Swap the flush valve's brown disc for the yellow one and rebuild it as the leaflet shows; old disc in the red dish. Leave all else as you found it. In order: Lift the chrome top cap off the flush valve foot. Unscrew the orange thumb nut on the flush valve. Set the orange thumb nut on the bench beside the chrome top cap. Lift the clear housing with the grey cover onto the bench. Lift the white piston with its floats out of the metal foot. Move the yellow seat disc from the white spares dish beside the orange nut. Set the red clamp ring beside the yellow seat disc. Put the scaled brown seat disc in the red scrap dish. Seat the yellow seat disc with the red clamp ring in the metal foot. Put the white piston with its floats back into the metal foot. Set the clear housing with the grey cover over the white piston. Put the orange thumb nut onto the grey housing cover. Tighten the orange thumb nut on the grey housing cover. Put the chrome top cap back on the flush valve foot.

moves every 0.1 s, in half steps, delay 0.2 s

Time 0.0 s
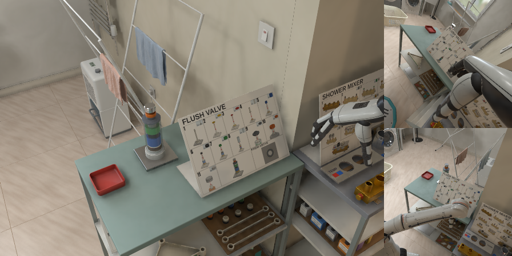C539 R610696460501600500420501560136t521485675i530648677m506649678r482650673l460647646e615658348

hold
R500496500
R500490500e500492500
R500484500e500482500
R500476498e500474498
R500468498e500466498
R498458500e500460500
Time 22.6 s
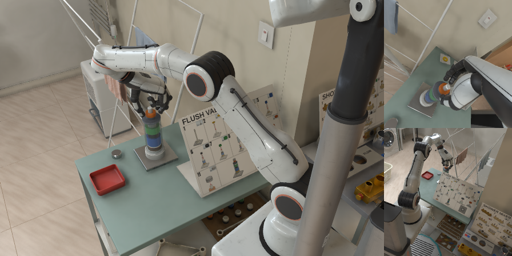C539 R458703530500600500588500548047t521533676i534601678m509601678r486557594l470555584e509617444

hold
Rt500502501i500496500m500497500
Rt500507501i500494500m500491500
Rt500511500i500493500m500490500
Rt500506500i500493500m500495500
Rt500504498i500497499m500500499
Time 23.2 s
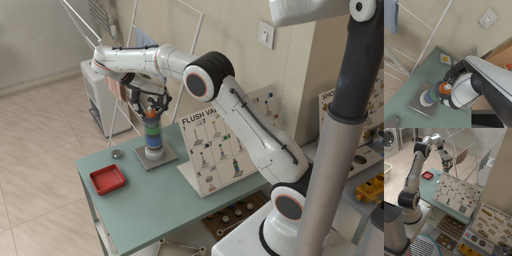C539 R458704530500600500588500548041t522535677i534597678m509597678r486557594l470555584e509617444

Rt501514496i499495498m500496498r500500497l500501498
Rt502525493i498490497m500491496r500500496l501500496
Rt503531490i498488496m500488495r500500496l501501496
Rt503534489i498486496m500487495r500500496l501501496
Rr500500496l501501496
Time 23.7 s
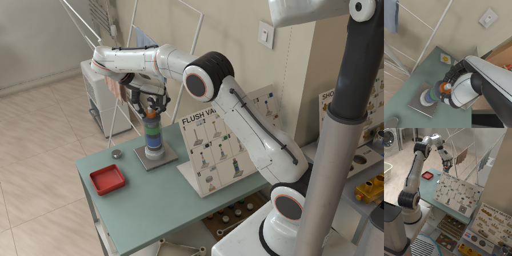C539 R458704529500600500588500548031t521539676i534591678m509591677r486557591l470556582e509617444

R506498502r500501496
Rr500501496l500501497
Rt503532490m499488495r500501496l500501497
Rt503531490i498487496m499489495r499501496l500501497
Rt503530490i498488496r499501497l500501497
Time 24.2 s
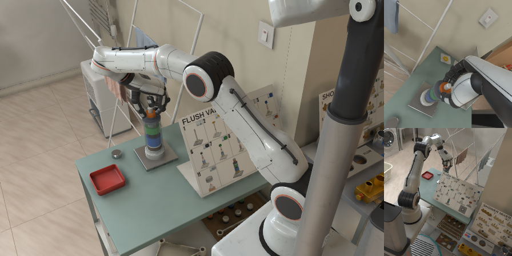C539 R458704529500600500588500548030t521540676i534591678m509590677r486558585l470557577e509617444

R506498502500496500500t503529491m500490496r499502498
R506496502500468500500
R506496502500436500500
R506496502502420500500t503530490m499489495r500502499l500501499
R506496502502414500500
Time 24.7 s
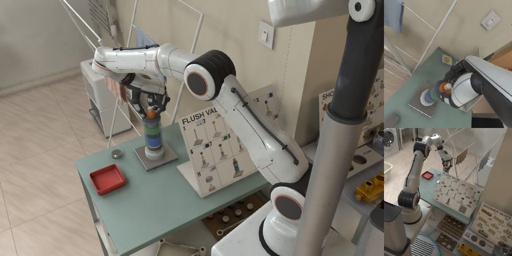C539 R458704529500600500582500557030t521540676i533591677m509590677r486560580l469559573e511614442

R506496500502412500500
R506496500502410502500i498487496m500489496
R506494500502432502500t500514496i499493498m500495498
R506496500502470502500t499499500i500499500m501500500
R520496501t499498500i500500499m500501500
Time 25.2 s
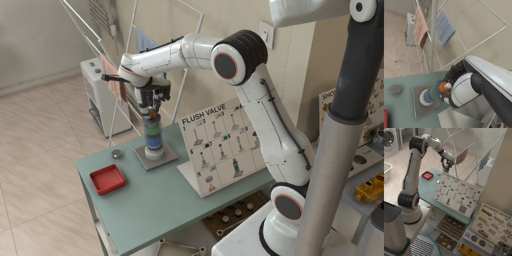C539 R458704529501600499515501599029t523540676i533592677m508590676r486561580l469560572e527598432

R544496501t499498500i500501500m500502500
R553496484t499498500i500501500m499503500
R541496459t499497500i500502500m500504500
R514496467t499494500i500506500m500507500r500500504l500499502
R490500499i500505500m501507501r500497508l501497507
